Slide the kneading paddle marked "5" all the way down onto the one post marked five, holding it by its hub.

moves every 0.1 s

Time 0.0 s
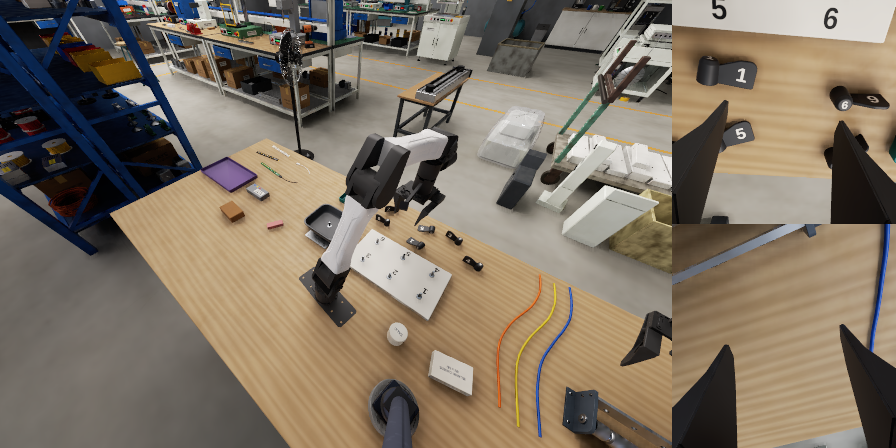C548 R656636263498600500435499576075 L560637375500600499435501576075

L500500500500500500461
L508501501506498499500
L521504503515495498500
L533510504523493498500
L540515504528492499500
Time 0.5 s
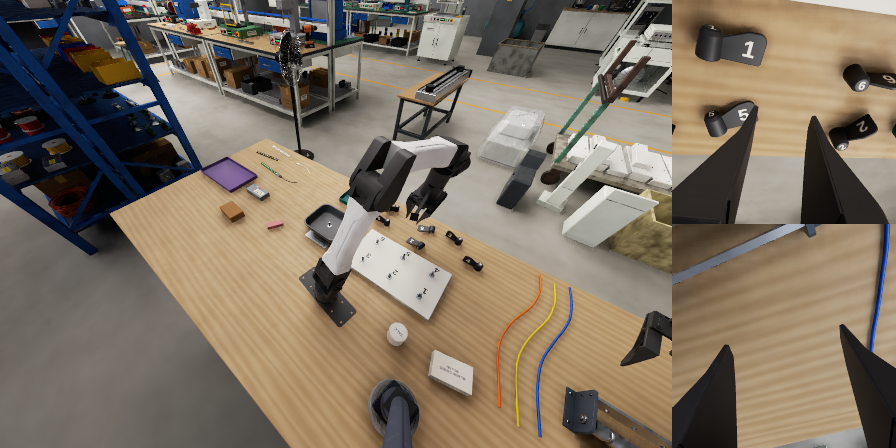C548 R656636263498600500435499576075 L569641376500598519430486570036

L545513505530491498500
L547511506531490497500
L545514506529490497500
L541517506526491497500
L531520505520493498500
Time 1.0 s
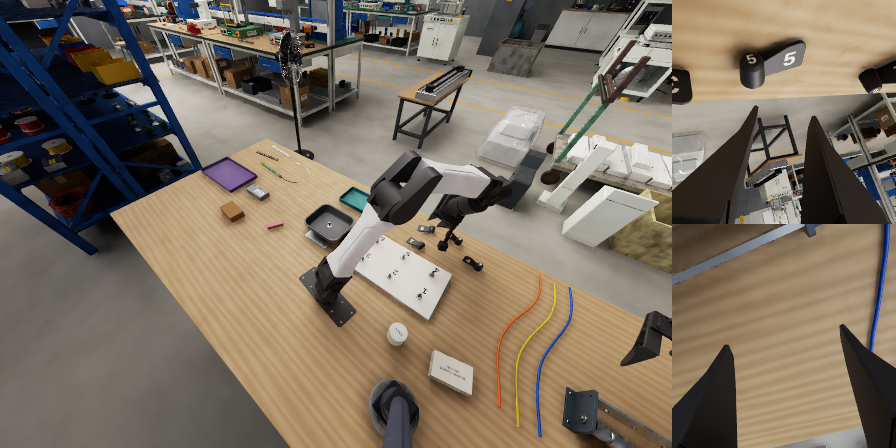C548 R656636263498600500435499576075 L588647379497578562420461545036

L517523504512496500500
L508521504506498501500
L501517507
L498514505
L496512503
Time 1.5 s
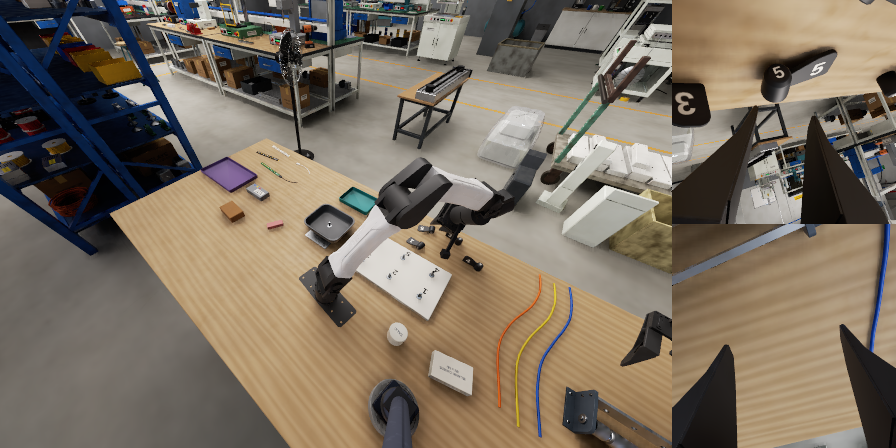C548 R656636263498600500435499576075 L591653381496573568418459540036

hold
hold
L497508503500499502497
L498513503499500501496
L499518504
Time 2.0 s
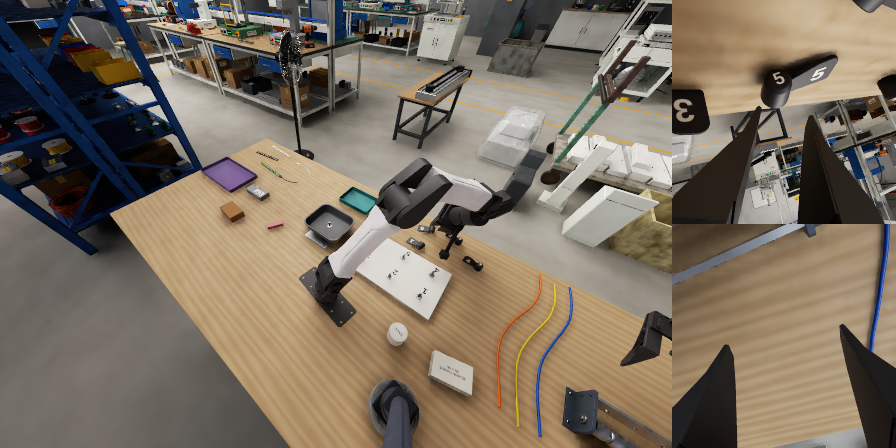C548 R656636263498600500435499576075 L591654381497574568418459540032

L499521505498501501500
L498521505
L497518504
L498515503499500501500
L498513502
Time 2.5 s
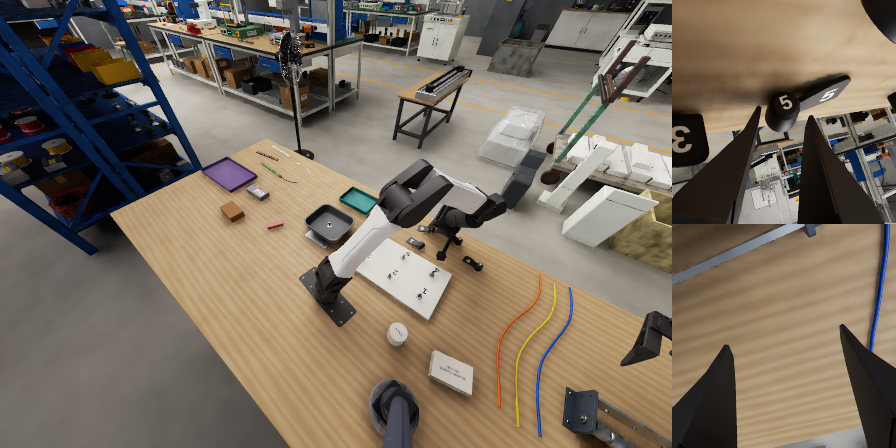C548 R656636263498600500435499576075 L591659383497574567418460541032

hold
hold
hold
L497509500499500502497
L497509500499500502496
L497509501499500502497
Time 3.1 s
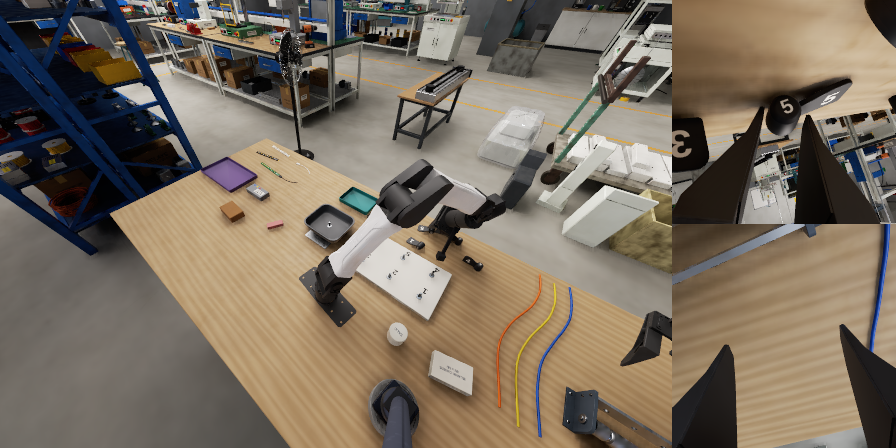C548 R656636263498600500435499576075 L591659383497574567418460541028

hold
L498508500499501502497
hold
L497508501499500501497
hold
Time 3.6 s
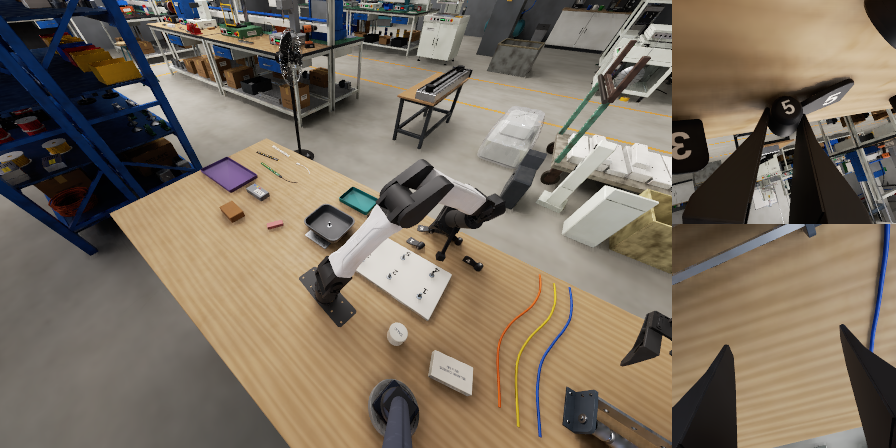C548 R656636263498600500435499576075 L591660383497574567418460541021

L498508500499500502497
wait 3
L498491500499500500500
L497475498497501499500
L490467493493502500500
L483465489488503501500
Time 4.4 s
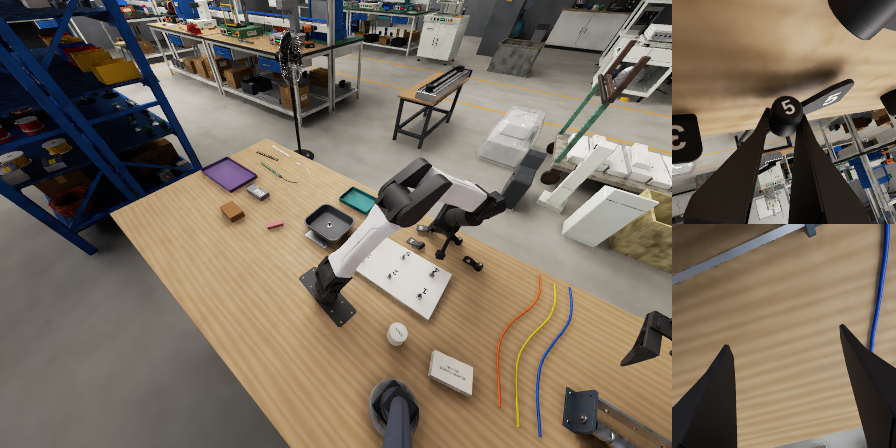C548 R656636263498600500435499576075 L589656381496577563420459544020

L472471483481504502500
L462479477475505504500
L456485473472506506500
L452489469470507508500
L452490468469508508500
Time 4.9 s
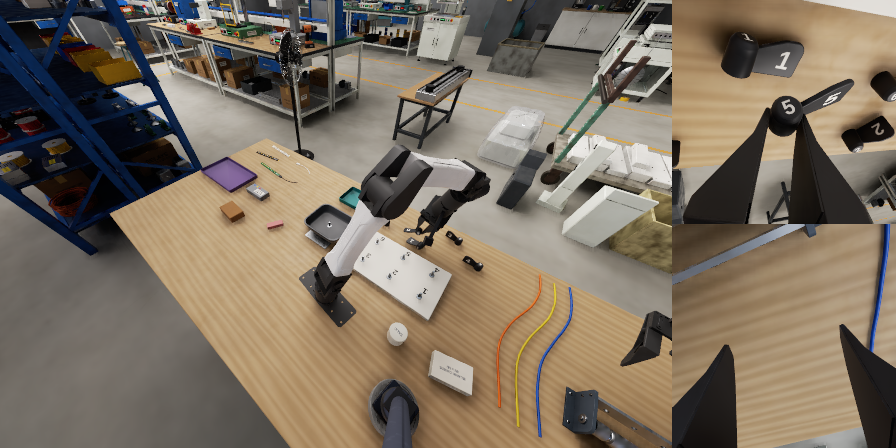C548 R656636263498600500435499576075 L571649371491596528428475564020

L452489469469508507500
L455488471471507506500
L459490473473506506500
L467497478478504506500
L476503485484503505500
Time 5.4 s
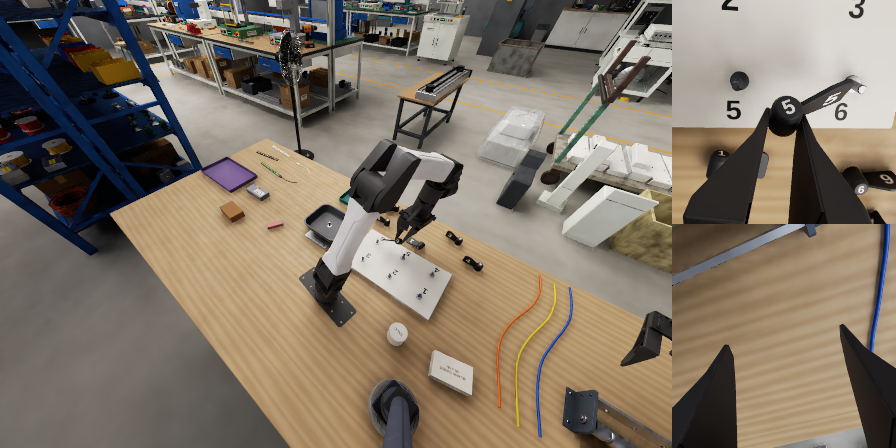C548 R656636263498600500435499576075 L552647358480597484437500577020

L487507492
L495509497496501501500
L498509499
hold
hold
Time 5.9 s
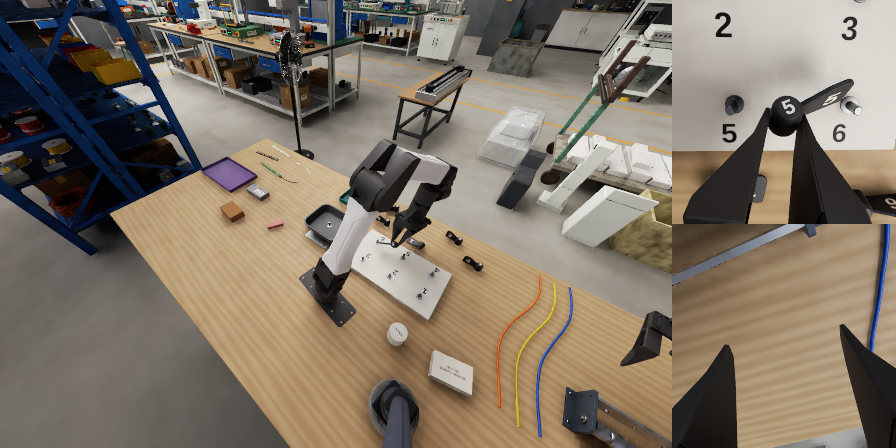C548 R656636263498600500435499576075 L550649356479595479438504579020

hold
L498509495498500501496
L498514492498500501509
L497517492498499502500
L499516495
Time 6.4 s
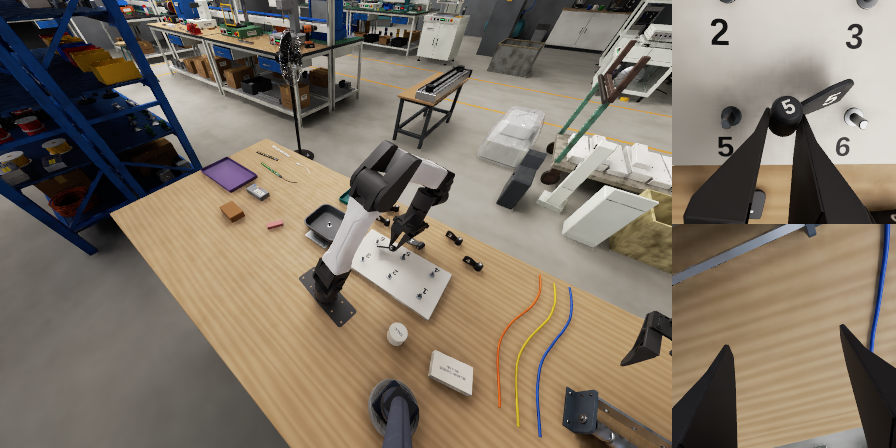C548 R656636263498600500435499576075 L549652355478595478438504578018

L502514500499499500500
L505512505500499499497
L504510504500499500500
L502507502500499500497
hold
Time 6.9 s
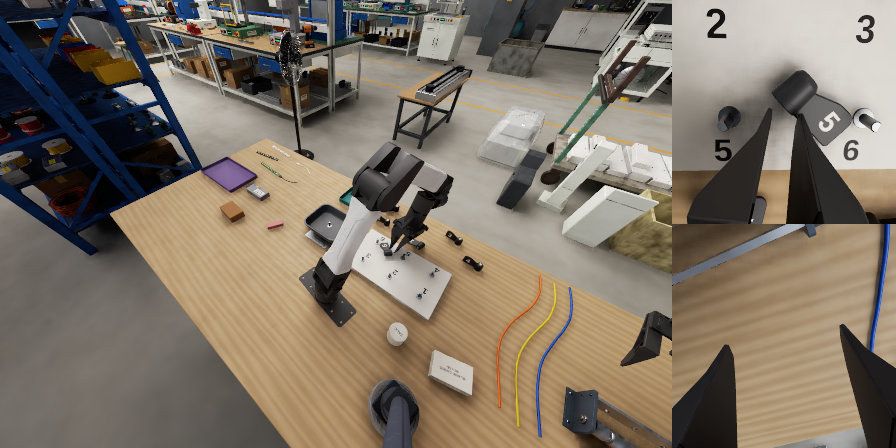C548 R656636263498600500435499576075 L549656356478595478438504578016

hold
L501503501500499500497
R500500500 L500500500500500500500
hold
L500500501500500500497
